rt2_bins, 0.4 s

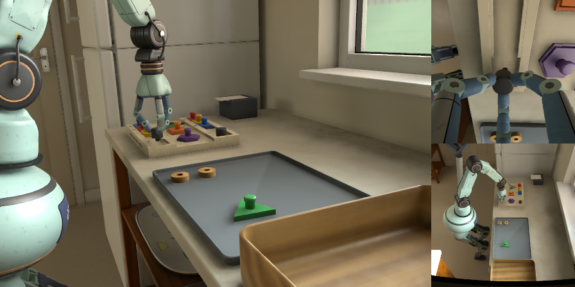R 309 159 73, -1 0 -100, 88 -48 -1, 24, tips 0 -20 145, 17 10 145, -17 11 145. Base. Camera 43 -945 321, 36 90 -26, 92 -38 -5

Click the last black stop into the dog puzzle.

0 130 129 113 128 128 128 239 128 128 128 128 128 128 128 128 128 128 128 128
